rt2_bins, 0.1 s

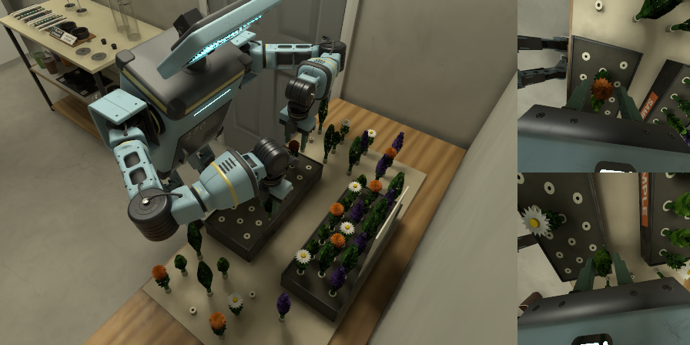R 478 -129 191, 0 -1 -100, 100 1 0, 32. L 392 137 195, 0 1 -100, 100 0 0, 51. Base. Camera 827 -622 1014, -41 52 -75, 79 61 -1

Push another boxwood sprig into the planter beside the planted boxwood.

0 121 145 132 128 128 128 186 130 142 138 128 128 128 137 128 128 128
